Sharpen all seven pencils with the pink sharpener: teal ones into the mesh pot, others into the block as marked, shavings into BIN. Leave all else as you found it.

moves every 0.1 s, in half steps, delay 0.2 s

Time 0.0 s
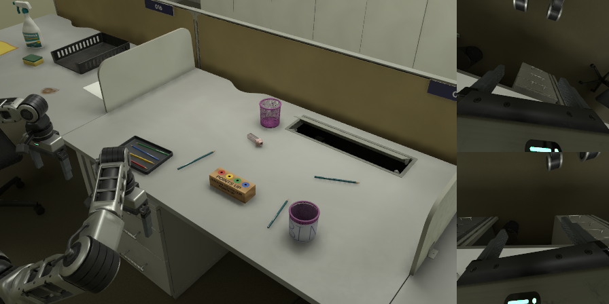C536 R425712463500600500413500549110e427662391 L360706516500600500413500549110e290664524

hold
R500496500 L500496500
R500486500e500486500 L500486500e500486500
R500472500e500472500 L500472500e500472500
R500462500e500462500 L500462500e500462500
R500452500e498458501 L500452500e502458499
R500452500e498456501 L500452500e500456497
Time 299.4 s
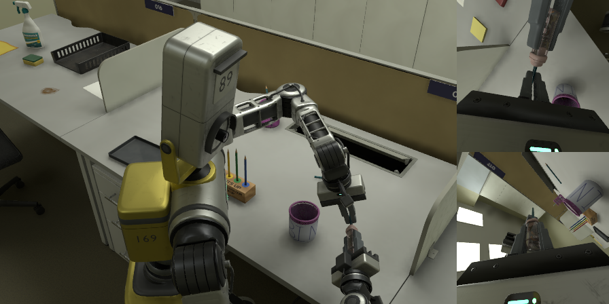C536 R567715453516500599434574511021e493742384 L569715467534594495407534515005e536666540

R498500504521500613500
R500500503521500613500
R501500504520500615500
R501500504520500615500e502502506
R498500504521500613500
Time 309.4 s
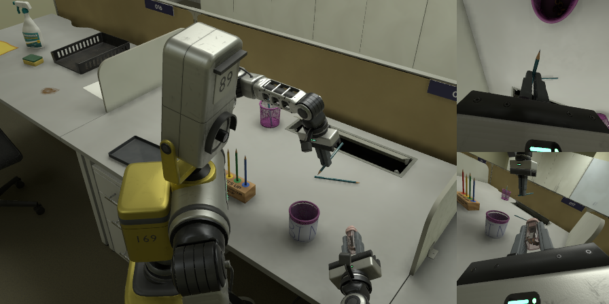C536 R567716454516500599574434488021e492743388 L563714530530595506430517570005e495668575

R501506502483500402500 L480496629551548523500
R500504500483500402500 L480496629552550529500
R500504500481500403500 L480494629552554536500
R500504500481498403500e500500503 L482494630554558542500
R500504500483498402500 L483494629556560549500
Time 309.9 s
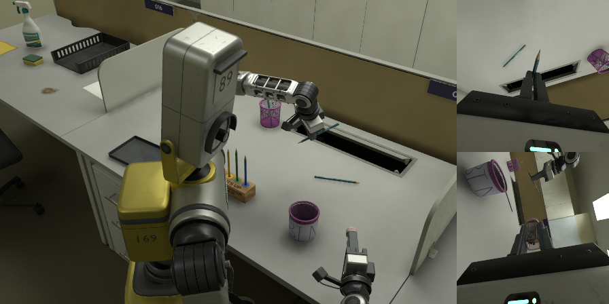C536 R567717454516500599490401502021e492743387 L557714565518591537471469590005e484669578

R501506502483500402500 L484492626555560554500
R500506500483500402500 L483490622551558559500
R500504500483498402500 L484490619549558563500
R500504500484498404500 L486490615549558566500
R501504502484500404500 L489490610548556569500
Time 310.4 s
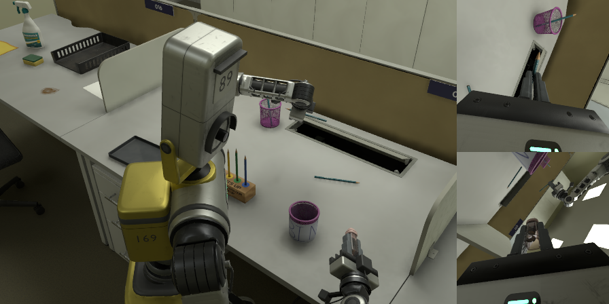C536 R567719454516501599414450515021e491742387 L551711600507570571544434561005e478670579

R501506502484500408500 L492490606547554570500
R500506500484498418500e498502504 L492490603543552572500
R499502498489500442500 L492492593541548569500
R500500500494500467500 L496492581535542561500
R500500500498500487500 L499494554524528542500
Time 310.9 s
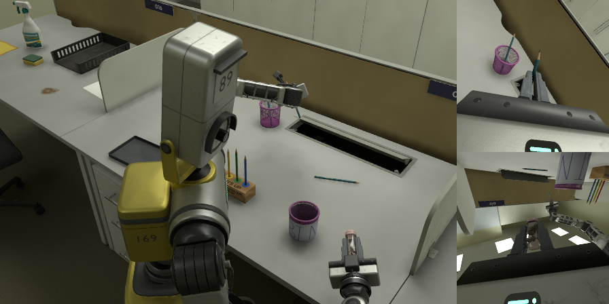C536 R567720455516502599406532515021e491743386 L547709631511541591596471501005e471671579

R500500500499500496500 L501498526514516524500
L504500509
hold
L502500499500502500500
hold
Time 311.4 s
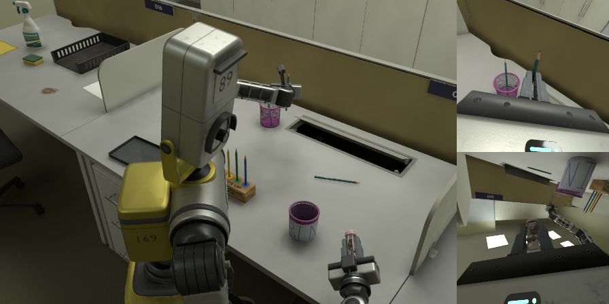C536 R567720455516502599410542514021e491743386 L546708641518530594598500481005e468671579

hold
hold
hold
L492500510
L481500525497500500500
L466500549496500501500
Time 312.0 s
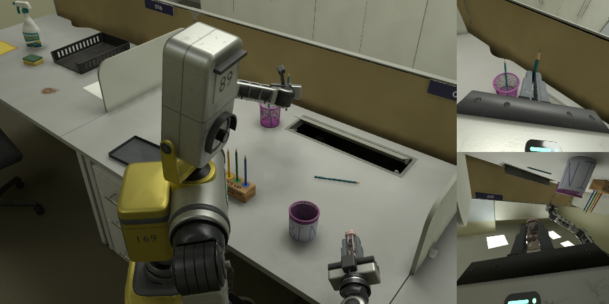C536 R567720455516502599410542514021e491743386 L546708641519530593598500480005e468671579

L453502565496500501500
L446502572494500502500
L445502571494500502500
L456508555
L472518537498500501500
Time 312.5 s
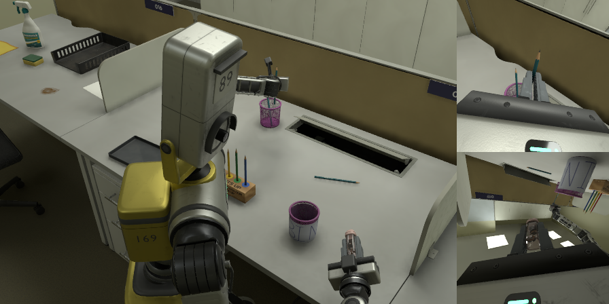C536 R567720455516502599410542514021e491743386 L535708657518535592598500480005e462669578

L488540518
L496560505
L500570500
L500572500
L502570499
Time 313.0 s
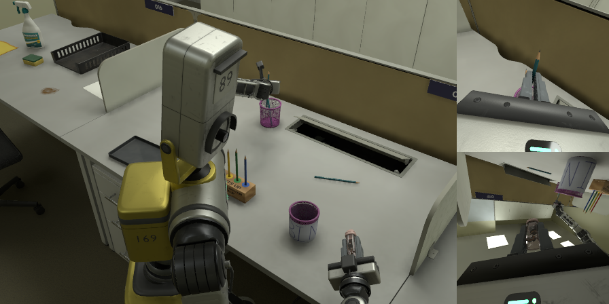C536 R567720455516502599410542514021e491743386 L529719664518536592598500481005e462670579

L502564499
L500546500
L500528500
L499518498
L500512500
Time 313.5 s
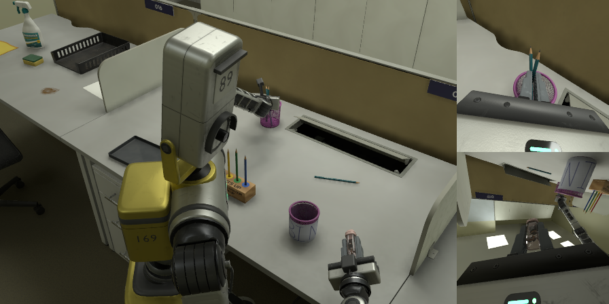C536 R567720455516502599410542514021e491743386 L529735664518536592598500481005e471673579

L500506500
L502502499500500500513
hold
L500500500
hold
